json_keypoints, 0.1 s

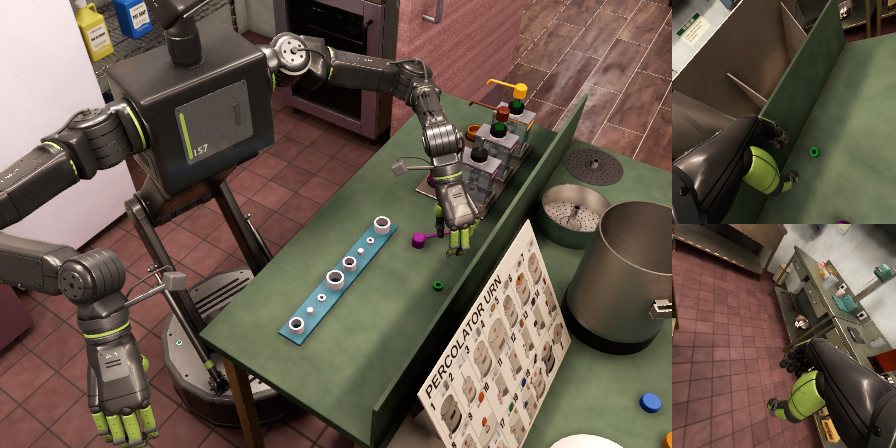R 541 -397 264, 1 0 -100, 93 -37 1, 50, tips 15 14 124, 21 79 125, 4 80 125, -12 80 122, -27 82 109. L 512 289 119, 0 0 -100, -95 30 0, 38, tips 15 -20 124, 24 -74 126, 7 -74 125, -10 -40 67, -22 -39 60. Base. Camera 1016 -423 1066, -54 43 -73, 63 78 -1
{"right": {"points": [540.2, -396.6, 384.2, 508.2, -383.9, 264.0, 573.7, -409.7, 264.4], "thumb": [15.0, 14.2, 124.1], "index": [21.0, 79.4, 125.2], "middle": [4.1, 79.7, 125.4], "ring": [-12.4, 79.9, 121.8], "little": [-27.2, 81.7, 109.1]}, "left": {"points": [511.1, 288.8, 239.4, 483.7, 297.6, 119.3, 539.5, 280.0, 119.6], "thumb": [15.0, -20.3, 124.0], "index": [23.7, -73.7, 125.7], "middle": [6.8, -73.8, 125.0], "ring": [-10.1, -40.3, 66.6], "little": [-21.7, -38.8, 60.0]}, "base": [0.0, 0.0, 0.000]}

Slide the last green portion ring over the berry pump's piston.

{"right": {"points": [540.5, -396.9, 383.9, 508.4, -384.2, 263.6, 574.1, -410.0, 264.1], "thumb": [15.1, 14.8, 124.5], "index": [20.9, 79.7, 125.2], "middle": [4.0, 79.5, 125.4], "ring": [-12.5, 80.6, 121.7], "little": [-27.1, 81.8, 109.1]}, "left": {"points": [524.4, 261.8, 205.3, 497.8, 271.0, 85.0, 553.3, 251.3, 85.7], "thumb": [15.1, -20.0, 124.0], "index": [24.3, -74.2, 125.3], "middle": [6.9, -74.5, 125.0], "ring": [-10.1, -40.4, 66.7], "little": [-21.5, -38.8, 60.0]}, "base": [0.1, -0.1, 0.000]}
